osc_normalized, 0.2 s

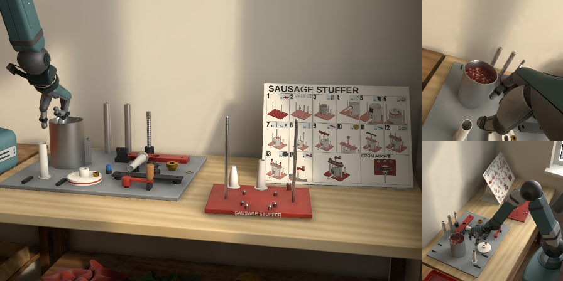R 538 67 1023, 10 29 -95, 95 -30 1, 25, tips 15 19 124, 15 75 126, 7 43 74. Base. Camera -888 -818 1391, 93 28 -25, 29 -96 1

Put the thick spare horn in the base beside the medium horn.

[-0.068, 0.081, -0.112, 0.034, -0.006, 0.007, 0.49, 0.000, 0.000, 0.000, 0.000, 0.000, 0.000, 0.000, 0.000, 0.000, 0.000, 0.000, 0.000]
